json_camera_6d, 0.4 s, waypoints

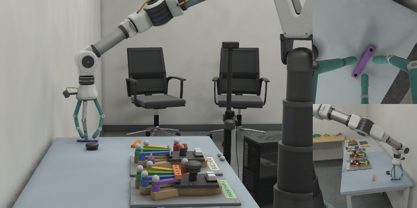R -265 124 1942, 0 99 16, 7 -16 98, 36, tips 0 -24 200, 21 12 200, -21 12 199. Base. Camera 458, 0 -99 -16
{"arm": {"position": [-0.265, 0.124, 1.942], "rotation": [-0.998, -0.013, 0.064, 0.065, -0.160, 0.985], "gripper": 0.036, "thumb": [0.000, -0.024, 0.200], "index": [0.021, 0.012, 0.200], "middle": [-0.021, 0.012, 0.199]}, "base": [0.000, 0.000, 0.000]}

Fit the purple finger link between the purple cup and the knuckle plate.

{"arm": {"position": [-0.266, 0.133, 1.944], "rotation": [-0.998, -0.016, 0.064, 0.065, -0.160, 0.985], "gripper": 0.035, "thumb": [0.000, -0.023, 0.200], "index": [0.020, 0.011, 0.200], "middle": [-0.020, 0.012, 0.199]}, "base": [0.000, 0.000, 0.000]}
